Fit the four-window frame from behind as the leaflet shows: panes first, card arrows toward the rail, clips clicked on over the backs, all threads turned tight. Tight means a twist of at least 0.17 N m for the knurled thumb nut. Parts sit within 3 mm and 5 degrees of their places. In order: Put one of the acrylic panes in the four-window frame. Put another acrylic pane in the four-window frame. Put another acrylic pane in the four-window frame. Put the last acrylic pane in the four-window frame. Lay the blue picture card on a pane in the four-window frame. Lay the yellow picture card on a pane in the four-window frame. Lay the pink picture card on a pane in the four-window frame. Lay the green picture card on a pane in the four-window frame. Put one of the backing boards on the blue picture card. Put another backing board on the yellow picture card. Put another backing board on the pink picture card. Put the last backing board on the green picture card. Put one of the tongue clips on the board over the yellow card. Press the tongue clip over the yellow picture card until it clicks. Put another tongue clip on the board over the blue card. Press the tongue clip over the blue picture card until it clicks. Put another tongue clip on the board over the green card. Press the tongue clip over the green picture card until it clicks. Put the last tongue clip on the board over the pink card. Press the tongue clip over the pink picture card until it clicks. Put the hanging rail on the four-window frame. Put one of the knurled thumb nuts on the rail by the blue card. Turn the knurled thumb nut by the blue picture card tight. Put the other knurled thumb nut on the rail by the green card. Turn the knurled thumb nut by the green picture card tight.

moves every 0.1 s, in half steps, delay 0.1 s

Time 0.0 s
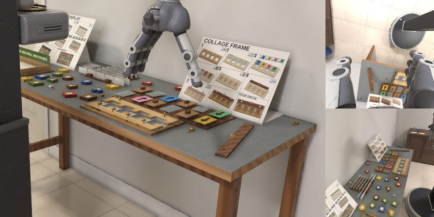C519 R505563505500600500414500551153t500408676i530590678m500590678r470590678e452428556

hold
Ri500503499r500503499
Ri500513494r500513494
Ri500520490r500520490
Ri500527483r500527483
Ri500521485r500521485
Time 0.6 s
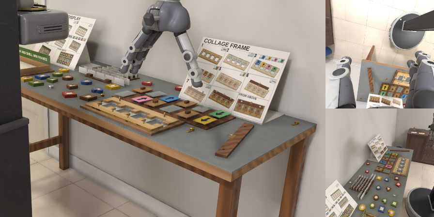C519 R505563505500600500414500551153t500407676i530611668m500590678r470611668e452428556

Ri500513490r500513490
Ri500507494r500507494
hold
Rt500501500m500499500
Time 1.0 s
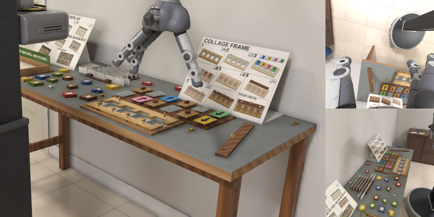C519 R505563505500600500414500551153t500407676i530624658m500590678r470624658e452428556

R499504511500490500500t500509500m500491500
R498508530500472500500t500512500m500488500
R498516557500450500500t500511499m500489499
R498524584500428500500t500509499m500490499
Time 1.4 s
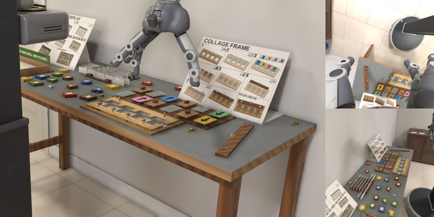C519 R505565510500600500407500538139t500417676i530625657m500579679r470625657e451427557

R496530601500410500500t500507500m500489500
R496532608500402500500t500507500m500488500
R496534610500402500500t500507500m500488500e494496508
R496534610500402500500t500507500m500488500
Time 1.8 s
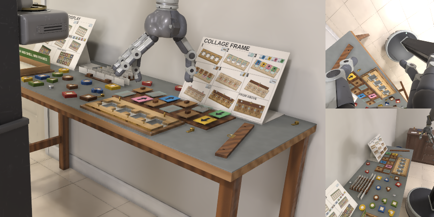C519 R504572535500600500408500460113t500427676i530625657m500564678r470625657e449425561

R496532610502402501500t500508500m500488500
R495532612502402501500t500508499m500488500
R496532610502402501500t500509500m500488500
R495532607502402501500t500509500m500488500
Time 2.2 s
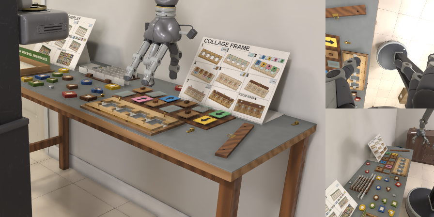C519 R503580560499600499462499408090t500436676i530625657m500549678r470625657e451427565

R496532608503402499500t500510500m500495500e523516516
R495534612503402499500t500510500m500495500e526520520
R496532610501402498500t500510500e529524526
R496532610500402500500t500510500
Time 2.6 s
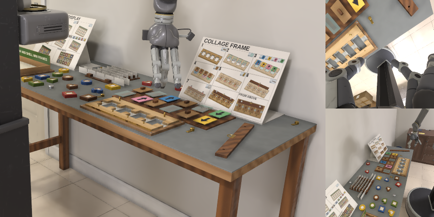C519 R503587584500600499537499407072t500447676i530625657m500542678r470625657e457431571

R496534610502402501500t500506500m500499500
R496534610502404501500t500510498i500497503m500482496r500497503
R496532608503404499500t500503500i500500501m500499500r500500501
R496532610503402499500t500503500m500499500
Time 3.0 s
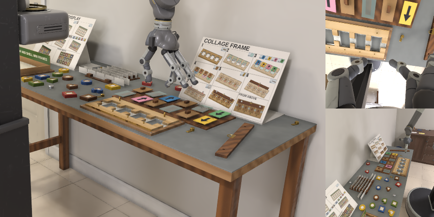C519 R502595608500600499591500458053t500456675i530624658m500532676r470624658e464439580

R496532610501400498500t500502501m500508502e535544538
R496534610500402500500t500502500e535550538
R496534610502402501500i500501499r500501499
R496532610502402501500
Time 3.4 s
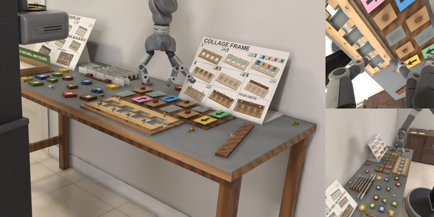C519 R501602633499600499594501534059t500457676i530623658m500539678r470624658e472450589

R496532608501402498500
R496534610501402498500i500502498r500502498
R496532610503402499500
R496532608503400499500
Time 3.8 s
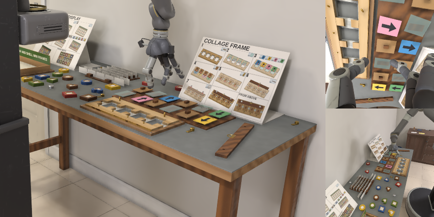C519 R501609655500600499553501585059t500457676i530623659m500539678r470623659e477461597

R497532606501402498500e518578545
R495532607500404500500e512582547
R495532603502408501500e506582546
R497532597503412499500e498582548
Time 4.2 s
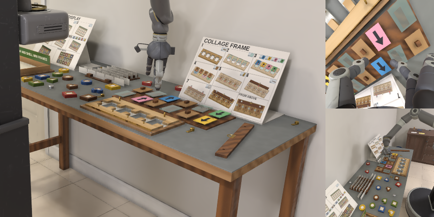C519 R500617681499600499472501596059t500457676i530623659m500539678r470623659e481483610

R498532580503426499500e490570546
R499534551501452498500e490554533
R498528526501476498500
R500516509503492499500
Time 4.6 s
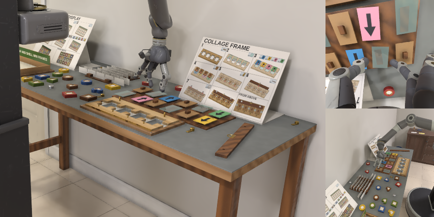C519 R500623693499600499438501578059t500457676i530623659m500539678r470623659e479494617

R502506501
hold
hold
hold
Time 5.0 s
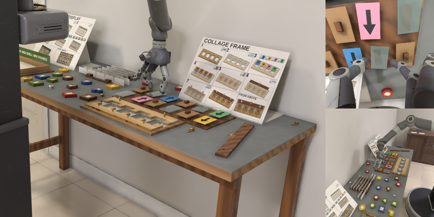C519 R500625694500600500437500577059t500457676i530623659m500539678r470623659e479497618

R500510500
R501520498
R499526497
R498524499
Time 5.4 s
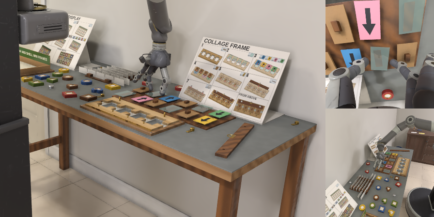C519 R500627694500600500437500577059t500457676i530623659m500539678r470623659e479498618

R500516500
R502508501
Rm500501500
hold
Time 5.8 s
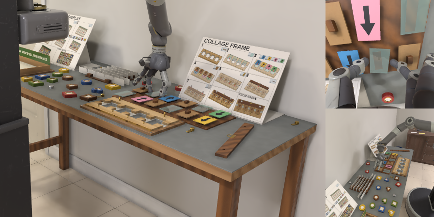C519 R500630694499600500437500577059t500457676i530623659m500539678r470623659e479501619

Rm500501500
hold
Rt500504500i500502498m500496500r500502498
Rt500505500
hold
Rt500505500m500495500
Rt500501500m500499500
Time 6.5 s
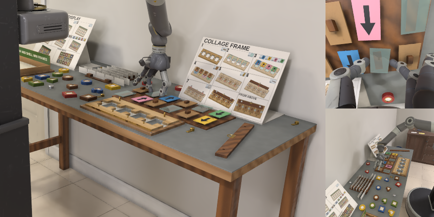C519 R500630694500600500437500577053t500461676i530622660m500537678r470622659e479501619

Rt500503499i500501499m500495499r500501499
R498500499i500498501r500498502
R499484497500498500500t500503500i500497503r500497503
R495462493i500498502r500497503
R472450472500498500500
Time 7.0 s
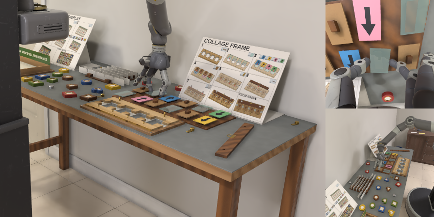C519 R499626693500600500436500577052t500461676i530618663m500536678r470619662e479497617

R444456447500496500500i500499501r500498502
R426476429500492500500e504426462
R416492419499492502500e501438467
R413500415499492502500e495444475
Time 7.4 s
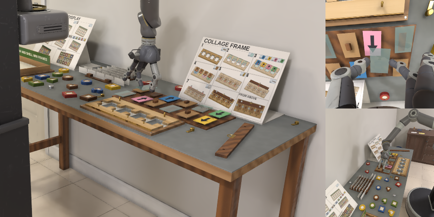C519 R484621679500600500433500574052t500461676i530616664m500536678r470616664e480480610

R412500417500490500500e486444484
R411500414497490501500e480448490
R413500415497492501500e476452499
R417508420499492502500
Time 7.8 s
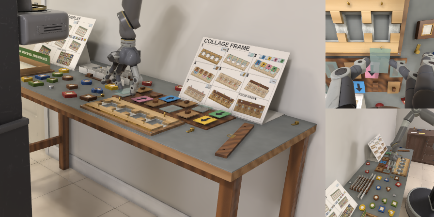C519 R465620660501600501428500569052t500461676i530616664m500536678r470616664e475468608

R426516429499492502500
R452530453
R479538480
R496528495
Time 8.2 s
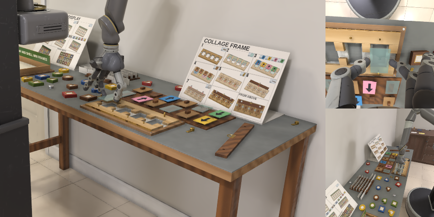C519 R453626650500600500425500566052t500461676i530616664m500536678r470616664e470467614

R502512501
hold
hold
hold
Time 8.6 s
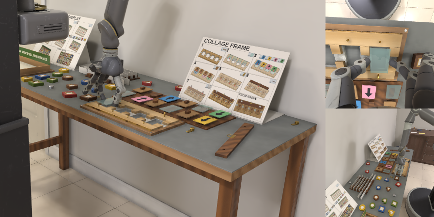C519 R453628650500600500425500566052t500461676i530616664m500536678r470616664e471468615

R501504498
R500508496
R500506496
R501504498
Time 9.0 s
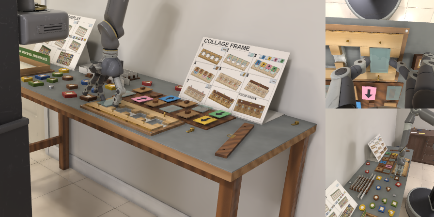C519 R453629649500600500425500566052t500461676i530616664m500536678r470616664e471469615

hold
R500502500
R500502500
hold
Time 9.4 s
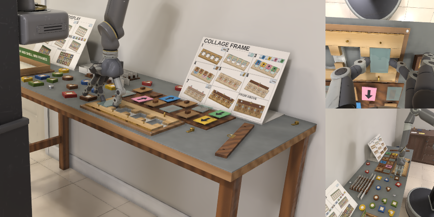C519 R454630649500600500425500566052t500461676i530616664m500536678r470616664e471469615

hold
Rm500497500r500499500
R500502500t500501500m500499500r500499500
R500500500t500499500m500501500r500501500
Rt500497500m500502500r500501500
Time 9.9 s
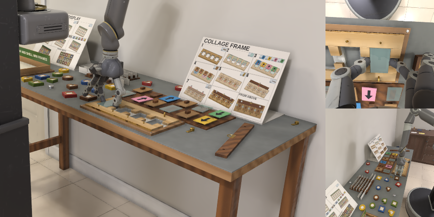C519 R454630649500600500425500566052t500461676i530616664m500537678r470615665e471469615

R500498500t500497500m500502500
Rt500497500r500501500
R500498500i500504496r500504497
Rt500499500i500506495m500501500r500506495
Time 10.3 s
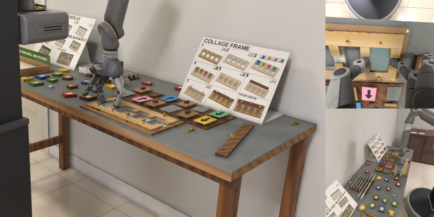C519 R454629649500600500425500566057t500458676i530617664m500539678r470617664e471469615

Ri500507494
Rm500501500r500504496
R500496500i500502498r500503497
R500478500
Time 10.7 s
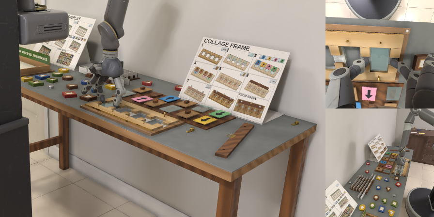C519 R454629649500600500425500566058t500458676i530623659m500539678r470622660e471469615

R503462508i500502498r500505496e503476477
R512460542i500503497e509488478
R525466578r500503497e512508490
R532482604500498500500i500504496e512530508
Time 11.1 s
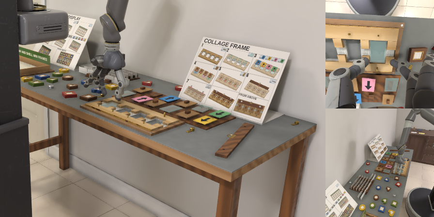C519 R457621658500600500425500566059t500458676i530622660m500540678r470625657e472466611

R534496614e511548523
R533500611500498500500
R531502601500498500500
R522514572
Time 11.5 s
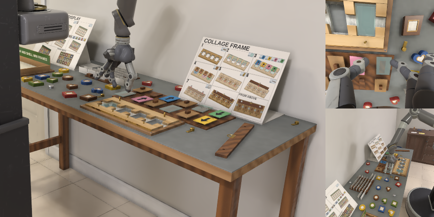C519 R463620680500600500424500565059t500458676i530622659m500540678r470625657e473474616

R512524542
R507518517
R501508503
hold
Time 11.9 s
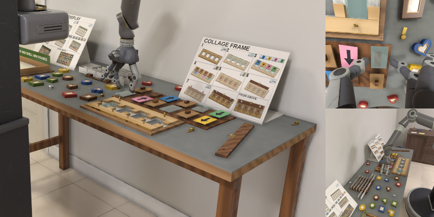C519 R466624688500600500424500565059t500458676i530622659m500540678r470625657e473483621

hold
R502500501
R502500501500498500500
hold
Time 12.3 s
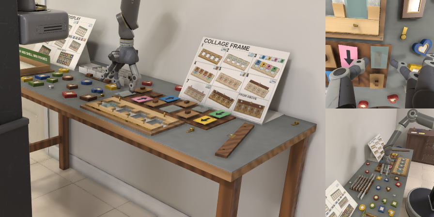C519 R466624688500600500424500565059t500458676i530622659m500540678r470625657e473483621

hold
R500510500
R502522501
R502528501500498500500
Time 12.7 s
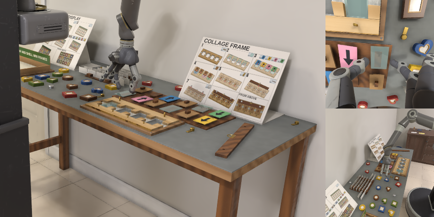C519 R466627688500600500424500564059t500458676i530622659m500540678r470625657e473485622

R500524500
R500514500
R500506500
R500502500
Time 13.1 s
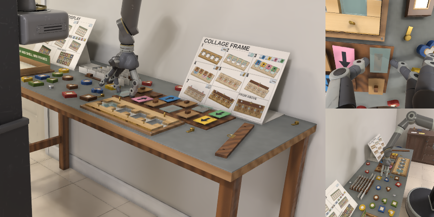C519 R466630688500600500423500564059t500458676i530622659m500540678r470625657e473487623

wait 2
Rt500505500i500503497m500495500
hold
Rt500505500
Rt500501500i500503497m500499500
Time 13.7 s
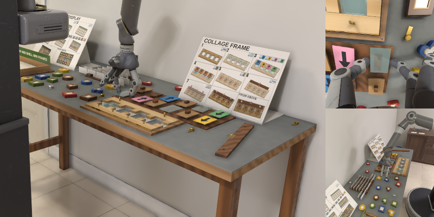C519 R466630688500600500423500564054t500461676i530621660m500538678r470625657e473487623

Rt500503499i500501499m500495499r500496504
Ri500499501r500493506
R499490497i500498502m500494499r500493506
R500470496i500498502r500495504
R503456477t500503500r500495504e510462471
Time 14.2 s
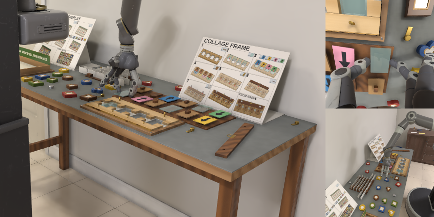C519 R466629688500600500423500564052t500462676i530619662m500537678r470618662e473485622

R504454439500502500500i500498502r500495504
R508466405
R509484386500502500500r500498501
R509498377
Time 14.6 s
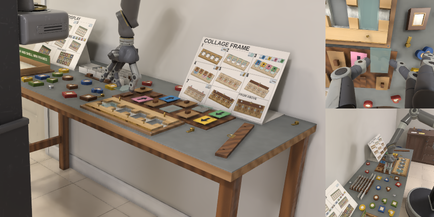C519 R467621676500600500424500564052t500462676i530616664m500537678r470614666e475475614

R507500376499502502500e511456443
R507504380i500499500r500497502e510466449
R507510385498502499500e507474461
R504522412498502499500i500498501e506492480
